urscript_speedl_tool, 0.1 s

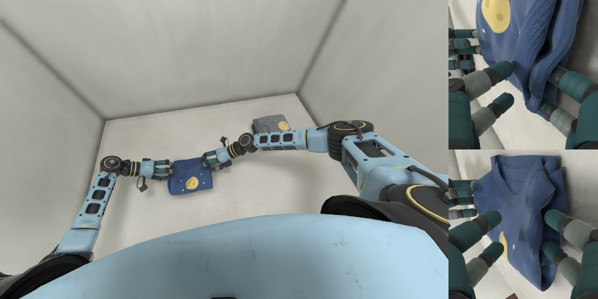R -78 630 281, -80 58 -16, 57 82 11, 40, tips 18 -28 131, 19 28 131, -19 28 131, -19 -29 131. L -231 629 248, 80 57 16, -56 82 -11, 22, tips 18 21 129, 19 -17 129, -19 -17 129, -19 17 129. Base. Camera 1480, 0 87 50, 100 0 0

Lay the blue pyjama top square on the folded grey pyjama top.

speedl(in_tool([0.000, 0.000, 0.000, 0.00, 0.00, 0.00]), a=5) # right
rq_move(164) # right
set_thumb([0.000, 0.000, 0.000]) # right
set_index([0.000, 0.000, 0.000]) # right
set_middle([0.000, 0.000, 0.000]) # right
set_ring([0.000, 0.000, 0.000]) # right
speedl(in_tool([0.000, 0.007, 0.000, 0.00, 0.00, 0.00]), a=5) # left
rq_move(234) # left
set_thumb([0.000, 0.018, 0.014]) # left
set_index([0.000, -0.020, 0.013]) # left
set_middle([0.000, -0.018, 0.013]) # left
set_ring([0.000, 0.020, 0.012]) # left
set_base([0.000, 0.000, 0.00])
